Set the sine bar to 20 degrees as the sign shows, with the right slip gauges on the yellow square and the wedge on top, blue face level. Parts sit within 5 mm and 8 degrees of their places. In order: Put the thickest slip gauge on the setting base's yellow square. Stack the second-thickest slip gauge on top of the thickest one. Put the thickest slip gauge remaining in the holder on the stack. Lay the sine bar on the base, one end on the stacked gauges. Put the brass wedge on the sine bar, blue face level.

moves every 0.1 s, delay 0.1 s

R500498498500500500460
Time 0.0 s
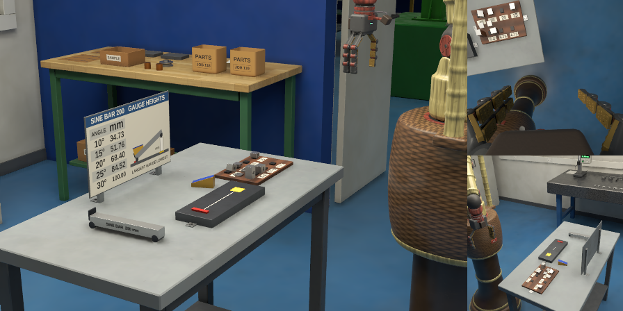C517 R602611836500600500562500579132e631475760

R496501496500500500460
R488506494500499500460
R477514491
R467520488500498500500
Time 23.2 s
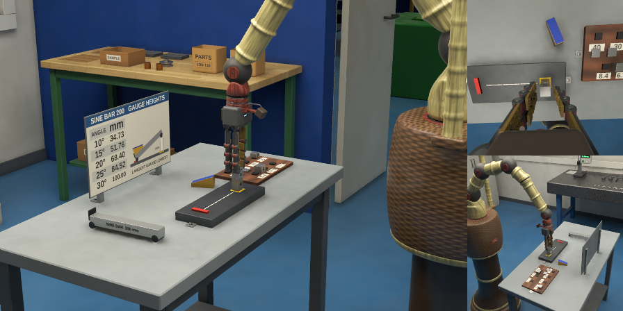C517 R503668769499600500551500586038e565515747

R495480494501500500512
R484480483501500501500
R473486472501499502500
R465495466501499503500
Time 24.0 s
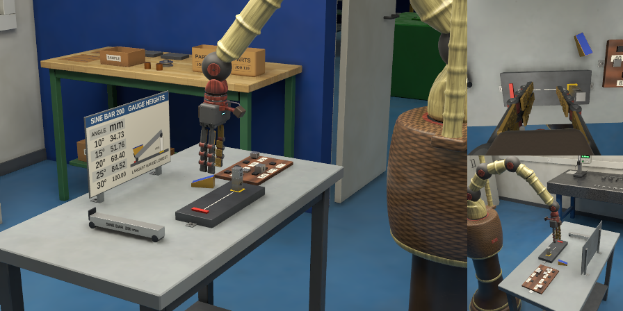C517 R484662751495600503549499587050e559516734

R464506463501499504500
R463507463501499504500
R463506464501499504500
R463506464501499504500
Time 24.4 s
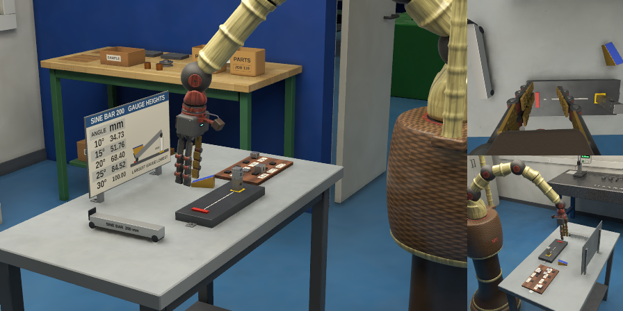C517 R468666736491599506548500588050e552525725

R463506463501499504500
R463507463502499504500
R463506464502499504500
R464507464501499504500
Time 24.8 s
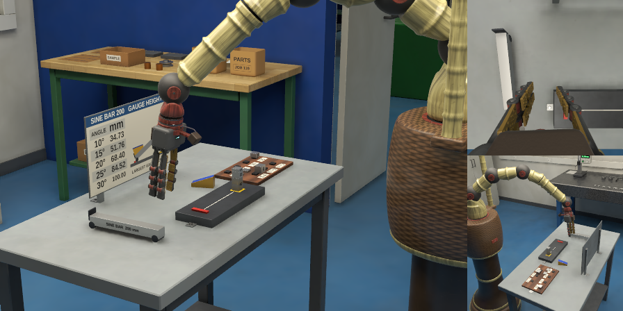C517 R452669720487599508547499588050e546536715

R465507465501499504500
R469508469501499504500
R477509477
R487510486
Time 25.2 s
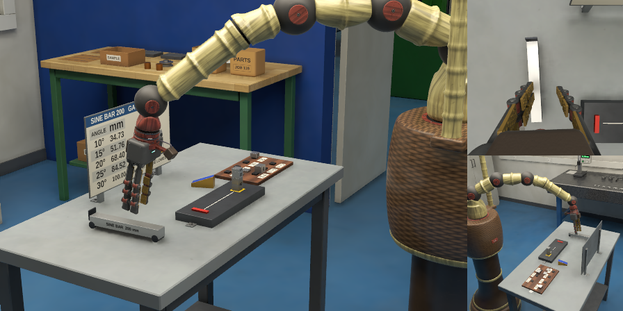C517 R436673705483598510546499589050e541552707

R495508495
hold
hold
hold
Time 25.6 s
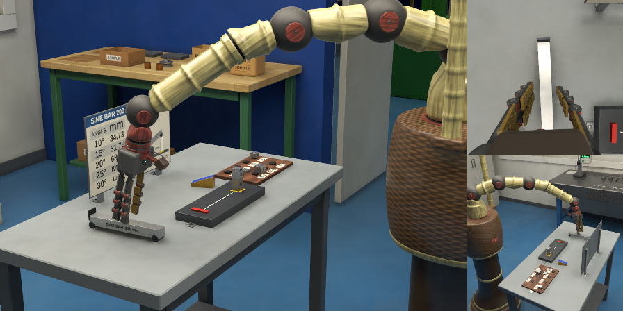C517 R432678701482598510546500589050e539560705

hold
hold
R501503501
R501508502
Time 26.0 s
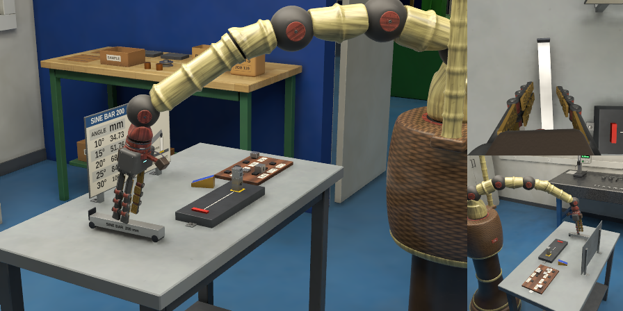C517 R432677701481598510546500589050e539560705

R500514503500499500500
R499516503500499500475
R500515502
R501510501
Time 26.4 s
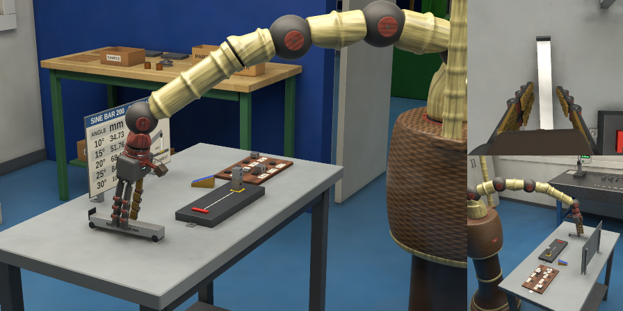C517 R431683702482598509545500589050e538566705

R501503501
hold
hold
R503497500500500500479
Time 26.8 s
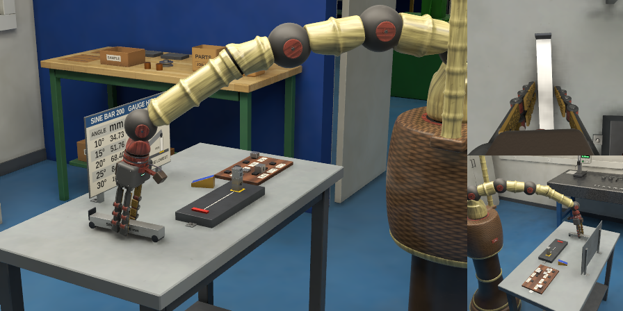C517 R431687702482598510545500589038e538570705

hold
hold
hold
hold
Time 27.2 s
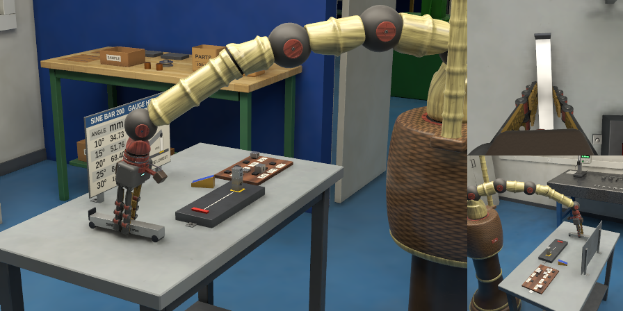C517 R431686703482598510545500589029e538570705

hold
R508492504
R514487509501499500500
R521482515502495499500
R525477519502490497500
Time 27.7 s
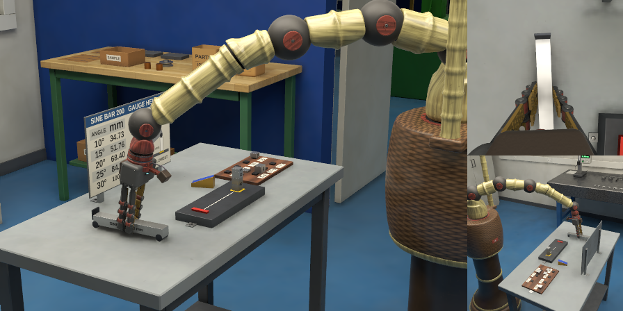C517 R434686705482598510544499590030e539565706

R527474521502485496500
R528473521503482495500
R528477520504481495500
R526479519504481495500
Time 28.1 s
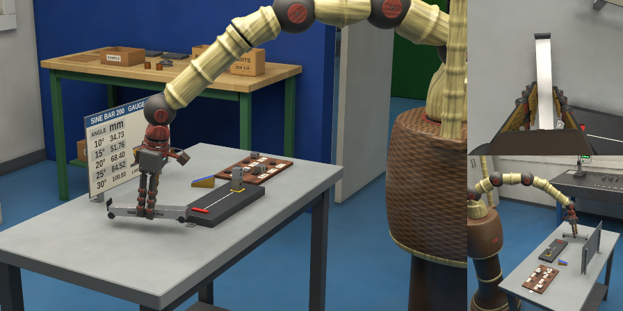C517 R446679713486599510522494597029e542549710

R527483519503481495500
R527483521503482495500
R527482521503482494500
R527482521502481494500
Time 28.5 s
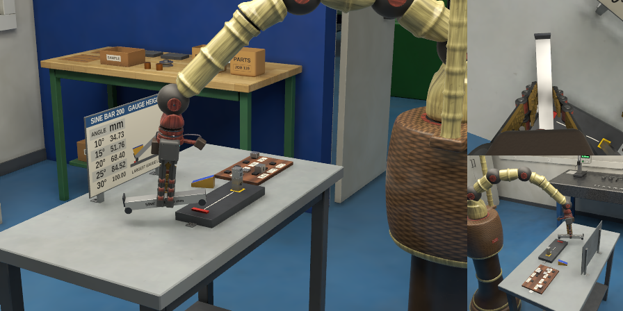C517 R456675722490599510493489599029e545539715

R528483521502481495500
R529484521502481495500
R528483520502481495500
R528484520502481494500
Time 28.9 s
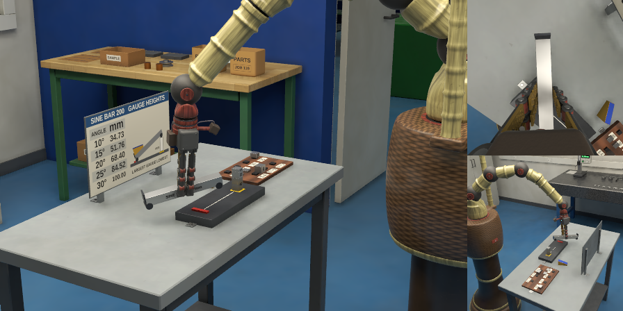C517 R468670731495599510464488593029e549530720

R528485520501482494500
R528486521501482494500
R528487521501481495500
R529488521501481495500
